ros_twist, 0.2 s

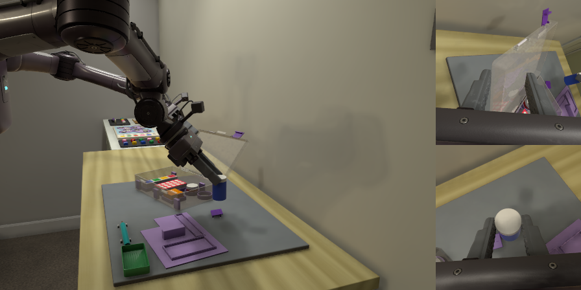R 558 -278 123, 61 -35 -71, -50 -87 0, 32. L 656 78 148, 42 -77 -48, -45 -64 62, 42. Base. Camera 218 -971 375, 43 87 -22, 90 -44 1

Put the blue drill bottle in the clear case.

right_twist: {linear: {x: 0.044, y: 0.206, z: 0.022}, angular: {x: -0.03, y: -0.02, z: 0.03}}
right_gripper: {position: 0.030}
left_twist: {linear: {x: 0.002, y: 0.002, z: -0.002}, angular: {x: 0.00, y: 0.00, z: 0.00}}
left_gripper: {position: 0.042}
cmd_vel: {linear: {x: 0.000, y: 0.000}, angular: {z: 0.00}}
